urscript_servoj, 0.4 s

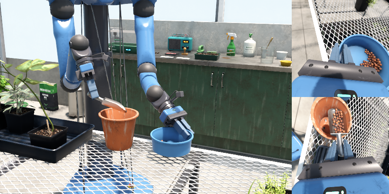R joints -1 15 124 9 -110 108, 555 -178 206, 48 15 -87, 86 -25 43, 22. L joints -16 29 63 -41 -47 -130, 762 128 79, 80 27 -53, 31 -95 -1, 14. Torso joints 662. Camera 1764 -465 553, -89 37 -27, 38 92 1
servoj([-0.0125, 0.2645, 2.1557, 0.1489, -1.9120, 1.8922]) # right
rq_move(194) # right
servoj([-0.2864, 0.4982, 1.1056, -0.7178, -0.8286, -2.2631]) # left
rq_move(216) # left
set_torso([0.662])

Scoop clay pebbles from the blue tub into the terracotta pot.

servoj([-0.2042, 0.1599, 2.2438, -0.2356, -1.6607, 1.4834]) # right
rq_move(255) # right
servoj([-0.2864, 0.4956, 1.1123, -0.7131, -0.8308, -2.2650]) # left
rq_move(252) # left
